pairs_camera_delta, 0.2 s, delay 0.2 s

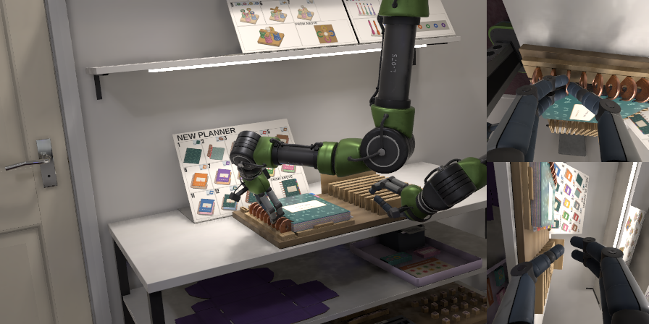R 349 84 1375, -57 -14 81, -22 -92 -31, 9, tips 0 -14 145, 12 12 147, -12 12 146. L 84 147 1453, 45 83 32, -39 -14 91, 0, tips 0 7 144, 12 -8 146, -12 -8 145. Base. Camera 1295, -8 -98 -21

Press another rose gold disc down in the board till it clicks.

R: position x=-1 y=+0 z=+0 rotation rx=-0.1 ry=+0.0 rz=-0.1 grip=+1 thumb thumb_x=+0 thumb_y=+0 thumb_z=+0 index index_x=+0 index_y=+0 index_z=+0 middle middle_x=+0 middle_y=+0 middle_z=+0 | L: position x=+0 y=+1 z=+0 rotation rx=-0.1 ry=+0.0 rz=-0.2 thumb thumb_x=+0 thumb_y=-26 thumb_z=-16 index index_x=+0 index_y=+24 index_z=-13 middle middle_x=+0 middle_y=+22 middle_z=-12 | base forward=+0 left=+0 turn_left=+0.0
